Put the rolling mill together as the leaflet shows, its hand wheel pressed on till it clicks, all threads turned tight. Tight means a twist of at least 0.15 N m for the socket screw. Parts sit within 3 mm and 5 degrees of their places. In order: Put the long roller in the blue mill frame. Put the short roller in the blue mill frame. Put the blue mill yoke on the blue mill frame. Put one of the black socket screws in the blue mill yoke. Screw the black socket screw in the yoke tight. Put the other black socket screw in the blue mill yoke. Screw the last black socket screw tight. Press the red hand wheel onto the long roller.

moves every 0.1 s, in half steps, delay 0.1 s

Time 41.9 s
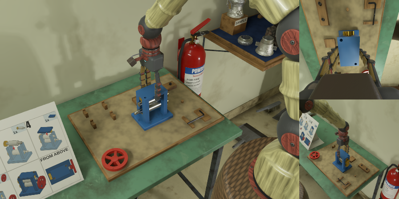C541 R497678471500600500556500417068e545536412

hold
hold
R503498499
hold
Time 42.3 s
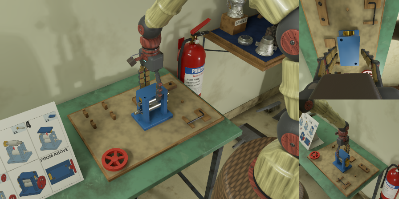C541 R497678471500600500556500417084e545536412

hold
R503476499502496501460
R504450505502490501460
R507428515500470500460
R511422526498448499500
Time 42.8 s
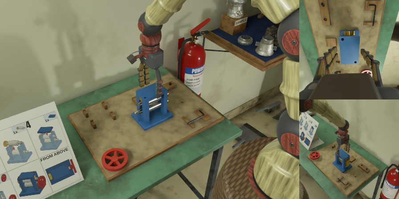C541 R497674472500600501559501419084e547534410

R511440538498430499500
R512464545500418500460
R514488544500414500460
R514498544501414498463
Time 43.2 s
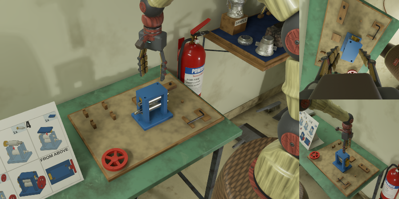C541 R499662479499600500590500457066e550531410

R514508544501414498500
R513514543500414500500
R513520543502414501500
R513526543502414501500
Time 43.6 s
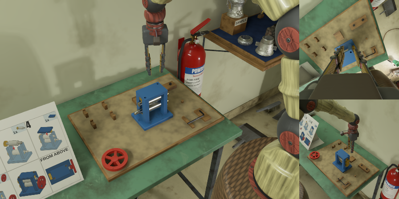C541 R502663489500600499598500520031e550535416

R514530542500414500500
R513534543500414500500
R511540542502414501500
R513544543502414501500
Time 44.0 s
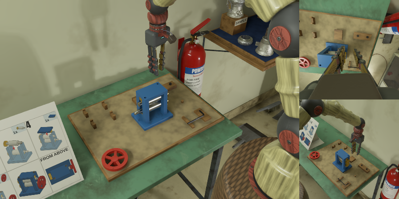C541 R504671500500600499561501580029e548544426

R513550543503414499500
R511558542503414499500
R511570538502420501500
R511574534502430501500
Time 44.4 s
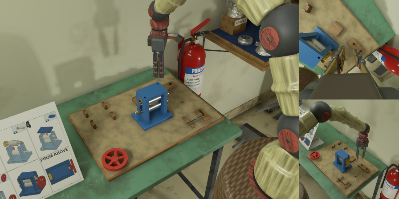C541 R506682509500600499509501600030e547551433

R507564520502452501500
R502544508502476501500
R500520500
R499502497502498501500
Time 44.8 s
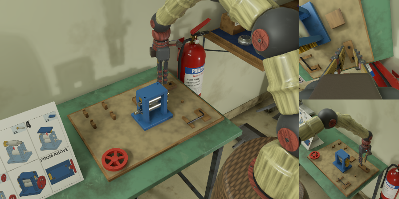C541 R508697515500600499471501596030e546562441

hold
R501496498
R501500498
R499514497
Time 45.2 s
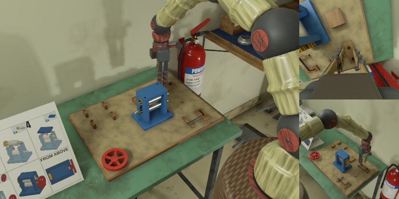C541 R508697514500600500471500596030e546562441

R497526496
R498528495
R498522495
R500516496
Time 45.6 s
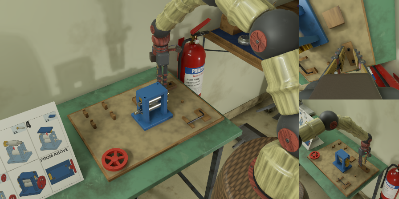C541 R507702514500600499471500596030e545565442

R502512496
hold
R499500497
R499496497503500499470
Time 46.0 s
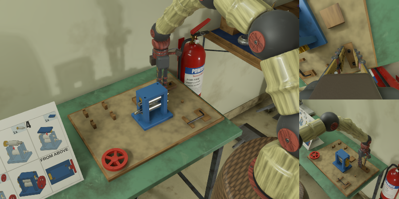C541 R507705514500600499471500596030e544567443

hold
R499496497500500500500
hold
R501496498
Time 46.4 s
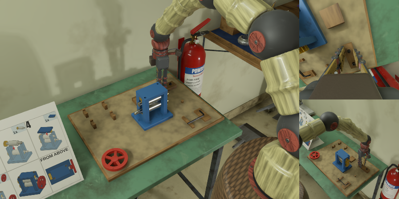C541 R507705514500600500471500596029e544567443

hold
hold
hold
hold
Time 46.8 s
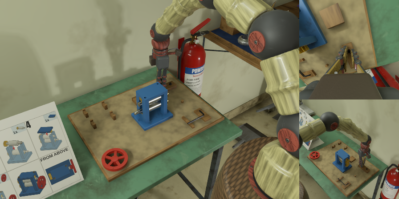C541 R507705514500600500471500596011e544567443

hold
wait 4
R500496496
hold
hold
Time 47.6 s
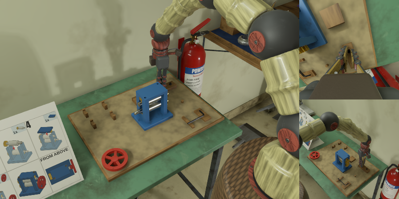C541 R507705514500600500471500596010e544567443

R499496497
hold
R499492497
R501472498
R500444496500498500500
R498412487500492500500
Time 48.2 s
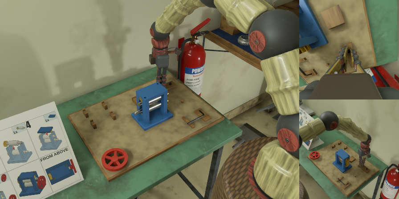C541 R507700514500600500471500596010e545563441

R496392475500480500500
R488384455500460500500
R481392435498440499500
R476410419499424497500
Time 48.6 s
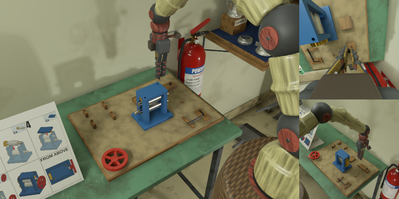C541 R505677505499600501445499584010e548547429

R473426408498414499500
R471444402498408499500
R471458402498408499500
R473470403498408499500
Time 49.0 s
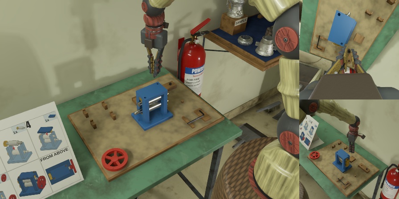C541 R499666488500600501409499541010e548537417

R474478406498408499500
R475488409498410499500
R476494414498418499500
R482502433498436499500
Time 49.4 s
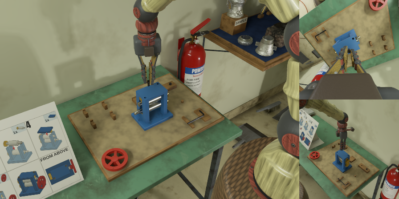C541 R494662468500600501403500475010e548530405

R490506456497456501500
R497506480497478501500
R501500494
hold
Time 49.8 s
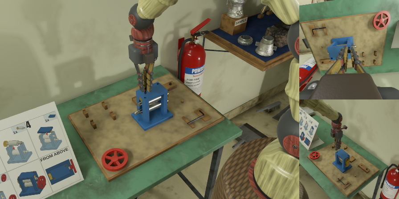C541 R491664460500600500413500450010e548528400

hold
hold
hold
R504498502
R505498503
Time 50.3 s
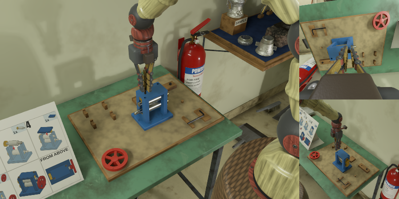C541 R491664460500600500413500450010e548528400

hold
hold
hold
R503498499
R503504499
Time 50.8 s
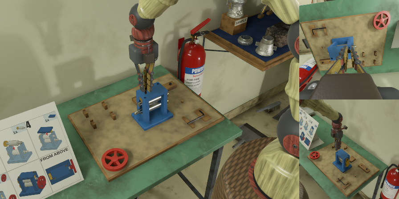C541 R491664460500600500413500450010e548528400

R503508499
R502508501
R502508501
R503508499
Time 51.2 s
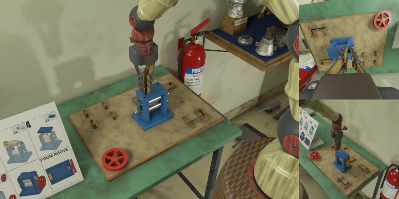C541 R491666460500600500413500450010e547529401

R503508499
R503508499
R503508499
R503508499
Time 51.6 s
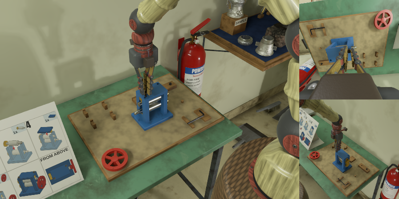C541 R491668460500600500413500450010e546530402

R503508499
R503508499
R503508499
R503508499
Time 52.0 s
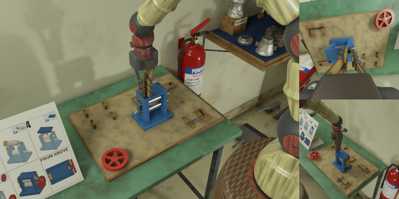C541 R491671460500600500413500450010e545531403

R503508499
R503496499
hold
hold
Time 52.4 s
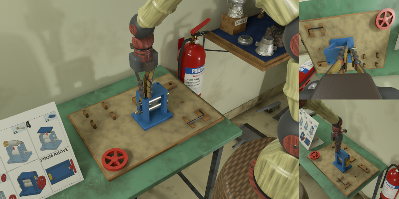C541 R491672460500600500413500450010e545532403

hold
hold
hold
R504496500500550500500
R504496500500600500500
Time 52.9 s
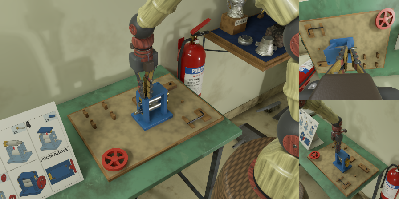C541 R491672460500600500407500463010e545532403

R504496500500618500500
R504496500500620500500
R505496498500620500500
R505496498500620500500
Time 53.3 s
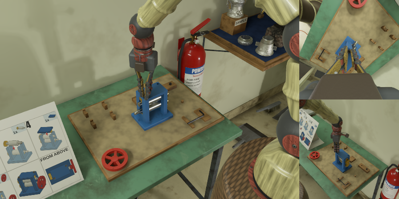C541 R491672460500600500408500539010e545532403

R505496498500620500500
R505496496500620500500
R505496496500620500500
R505496496499620502500
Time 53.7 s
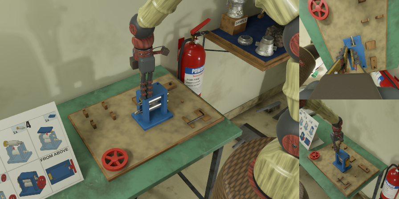C541 R491672460500600500472500596010e545532403

R505496496499620502500
R503496495500620500500
R503496495498620499500
R503496495499622502500
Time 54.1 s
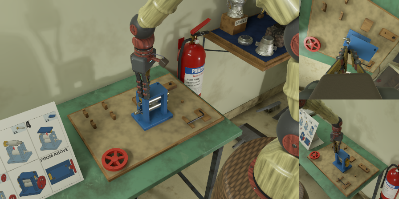C541 R491672460500600501558499582010e545531403

R502498496499622502500
R500498496499620502500
R500498496499620502500
R499498497499620502500
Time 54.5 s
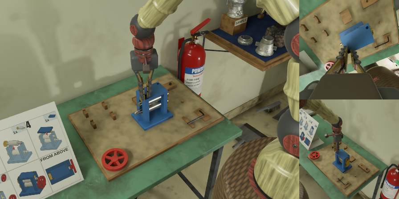C541 R492672460500600501600500494010e545532403

R499498497499620502500
R499498497499620502500
R498498499499620502500
R500498500499620502500
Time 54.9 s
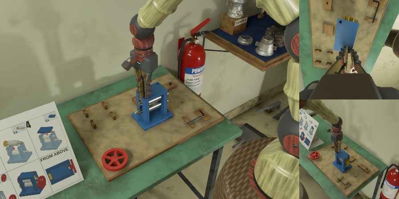C541 R491672460500600500567500426010e545532403

R500498500502620501500
R500498500502620501500
R500498500500620500500
R502498501499612502500
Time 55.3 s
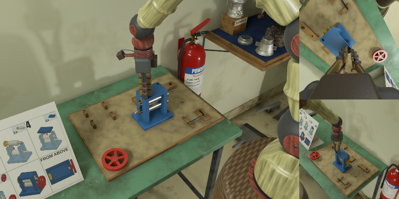C541 R491672460500600500484500401010e545532403

R502498501502572501500
hold
hold
hold
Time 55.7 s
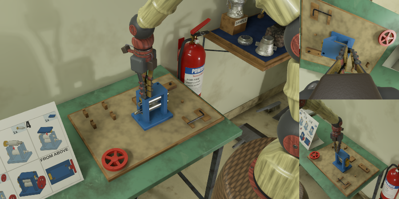C541 R491672460500600500444500417010e545532403

R502496501500500500510
R502496501500500500509
hold
hold
hold
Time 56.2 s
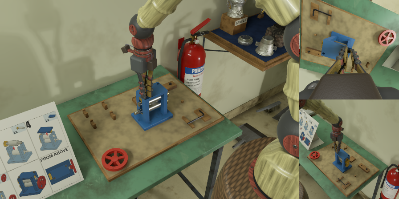C541 R491672460500600500444500417012e545532403

hold
R504498497500474500500
R504498497500426500500
R503498499500392500500
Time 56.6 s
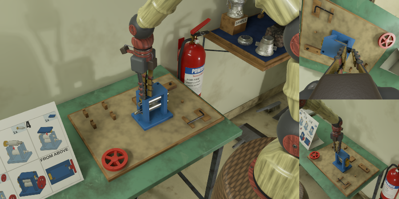C541 R491672460500600500457500410019e545532403

R504498500500382500500
R504498500500382500500
R503498499500382500500
R503498499500382500500
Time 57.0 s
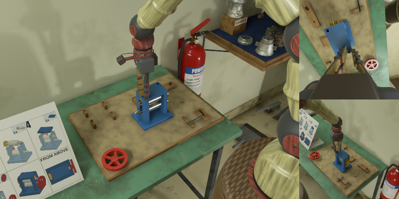C541 R491673460500600501541500409019e545532403

R503498499500380500500
R503498499498380499500
R503498499498382499500
R503498499500382500500
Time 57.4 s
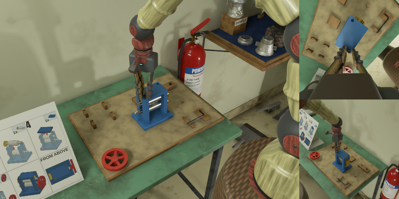C541 R491673460500600500597500475019e545532403

R503498499500380500500
R503498499500380500500
R503498499500382500500
R504498500500382500500
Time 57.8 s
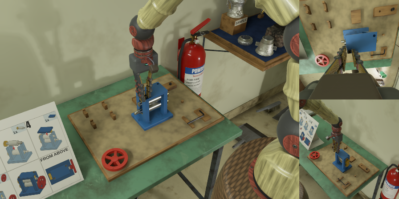C541 R491673460500600500581500559019e545532403

R504498500500380500500
R503498499500408500481
R503496499500456500500
R503496499500488500500
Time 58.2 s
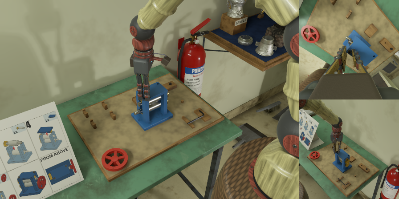C541 R491673460500600500520500598019e545532404

hold
hold
hold
hold
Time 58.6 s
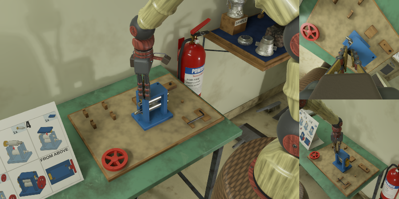C541 R491673460500600500519500598011e545532404

hold
hold
hold
R502496496500526500500
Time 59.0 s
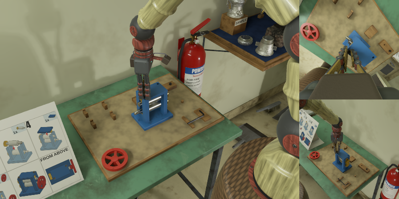C541 R491673460500600500519500598010e545532403

R502496496500574500500
R502496496499608502500
R502496496499618502500
R502496496500620500500
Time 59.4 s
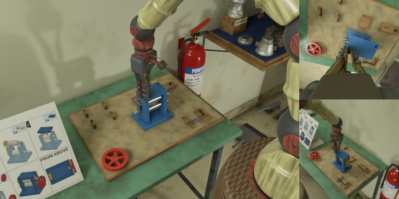C541 R491673460500600500568500573010e545532403

R501496498500622500500
R501496498499622502500
R501496498499620502500
R501496498500618500500
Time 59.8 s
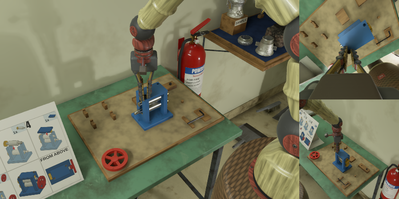C541 R491673460500600500598500481010e545532404

R501496498500618500500
R501496498502620501500
R501496498502620501500
R503496499499618502500
